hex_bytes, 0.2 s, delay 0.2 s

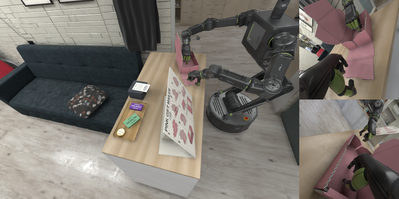R 225 743 1045, -15 99 -1, 5 -1 -100, 21, tips 15 21 124, 15 72 125, 6 43 74, -10 40 66, -21 39 59. L 226 737 768, -19 98 7, 55 17 -82, 27, tips 16 -18 106, 16 -76 108, 6 -44 75, -10 -40 66, -22 -39 60. Base. Camera 761, -10 75 65, 99 13 0

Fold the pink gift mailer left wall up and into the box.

800800800800800800CB98008008007FB80D80A80080080080080080080080080082D7C983A8007FB808B7D800800800800800800800800800800800800800800800800800800
